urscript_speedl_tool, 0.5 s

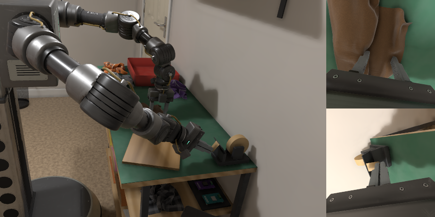R 207 549 818, 83 50 24, -48 87 -13, 2. L 25 593 1145, -6 100 -2, 97 7 24, 55. Base. Camera 608, 4 44 90, 100 -8 0

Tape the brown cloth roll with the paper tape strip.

speedl(in_tool([-0.011, 0.012, -0.039, -0.03, 0.02, 0.00]), a=5) # right
rq_move(255) # right
speedl(in_tool([0.000, 0.000, 0.000, 0.00, 0.00, 0.00]), a=5) # left
rq_move(127) # left
set_base([0.000, 0.000, 0.000])
